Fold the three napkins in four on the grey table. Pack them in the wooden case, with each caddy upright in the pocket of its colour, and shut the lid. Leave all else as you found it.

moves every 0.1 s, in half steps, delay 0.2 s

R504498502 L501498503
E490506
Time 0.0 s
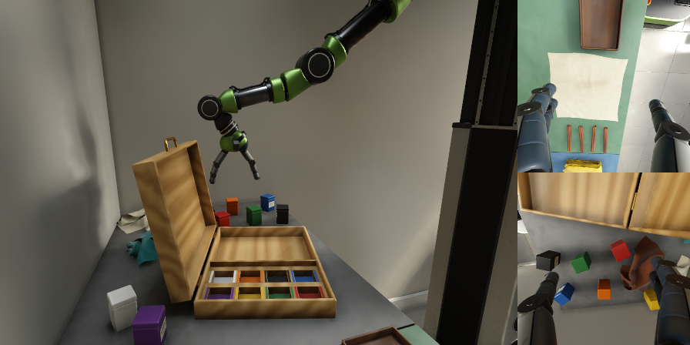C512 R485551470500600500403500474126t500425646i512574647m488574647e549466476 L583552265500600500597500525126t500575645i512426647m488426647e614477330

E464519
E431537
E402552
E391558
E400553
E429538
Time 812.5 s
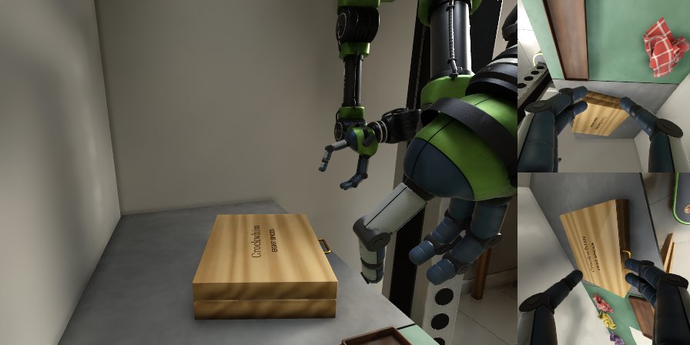C512 R556541430438578488579561493059t500461646i512537647m488538646e595518521 L538533308486594531404494472046t500532646i512469647m488469647e590508373

hold
hold
hold
hold
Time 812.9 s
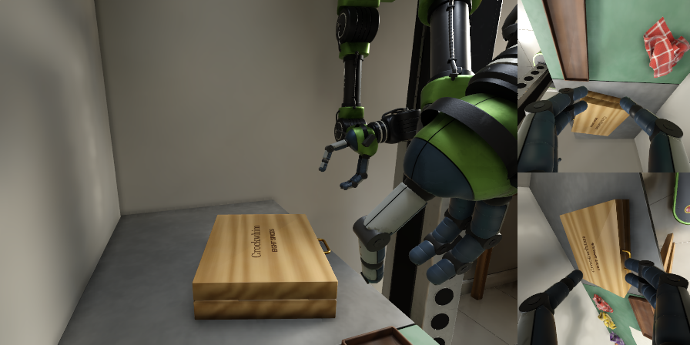C512 R556541430438578488579561493059t500461646i512537647m488538646e595518521 L538533308486594531404494472046t500532646i512469647m488469647e590508373

done
